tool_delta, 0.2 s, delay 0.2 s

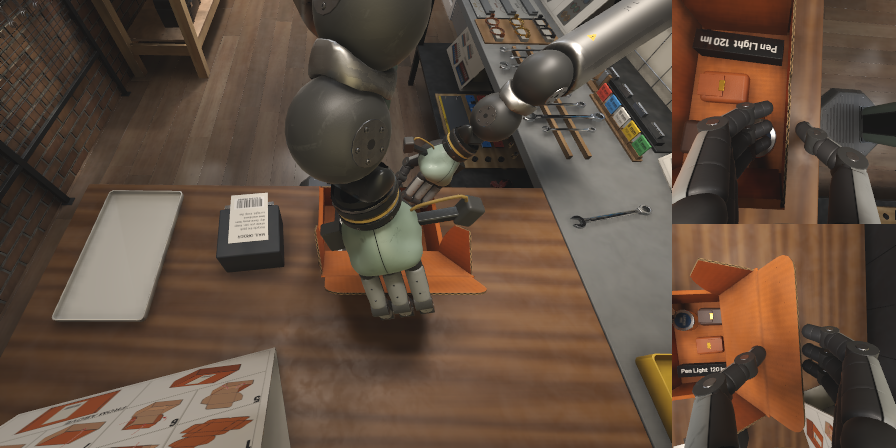R 91 376 145, 37 92 -14, 0 -15 -99, 40, tips 0 -30 145, 23 28 147, 0 28 146, -23 28 147. L 147 546 416, -52 85 0, 0 1 100, 25, tips 0 22 145, 23 -21 146, 0 -21 146, -23 -21 147. Base. Camera 612, 1 86 52, 100 -2 0

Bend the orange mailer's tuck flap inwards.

R505487488500500500488t500507500i500495500m500495500r500493500 L500500500500500500490t500495500i500504500m500504500r500505500 B500500500
